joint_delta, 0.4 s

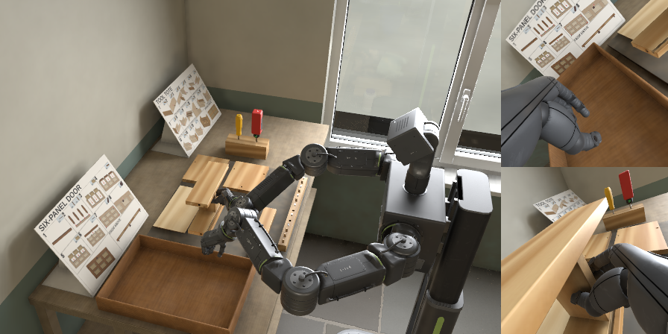R joints 92 -2 -123 55 -139 82 8, 733 -78 954, 90 1 -44, 2 -100 0, 9, tips 13 29 104, 19 50 105, 5 50 105, -9 36 47, -18 35 42. L joints 90 46 -88 95 61 -69 53, 618 203 982, -1 0 -100, -100 0 1, 14, tips 13 -21 104, 13 -58 106, 5 -36 63, -9 -34 56, -18 -33 50. Torso joints 688. Base. Camera 202 1259 2134, 22 -78 -58, -96 -28 2

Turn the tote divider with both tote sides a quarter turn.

R574530491571570477498491t508545465i496475486m498474483r500500500l500500500 L500500500501500500501499t500500500i500500500m500500500r500500499l500500500 B500500500
